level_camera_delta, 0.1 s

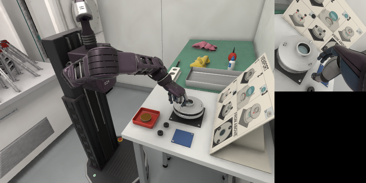R 134 463 593, 0 100 0, 89 0 -45, 38, tips 13 15 104, 20 66 105, 5 65 105, -8 34 55, -18 33 50. Base. Camera 1432, -6 54 84, 99 10 0

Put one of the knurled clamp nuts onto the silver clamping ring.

R468500480499521501496t500499500i500499500m500500501r500500500l500500500 B500500500
